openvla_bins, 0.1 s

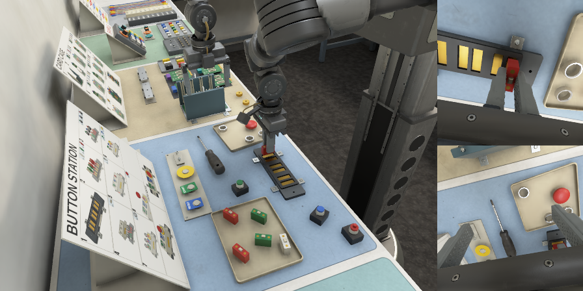R -32 -179 944, 8 78 62, 95 -25 20, 110. L 143 2 896, 8 77 63, -31 -58 75, 13. Base. Camera 617, -8 -78 -62

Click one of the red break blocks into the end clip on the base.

128 128 128 128 128 128 255 129 130 130 128 128 128 1 128 128 128
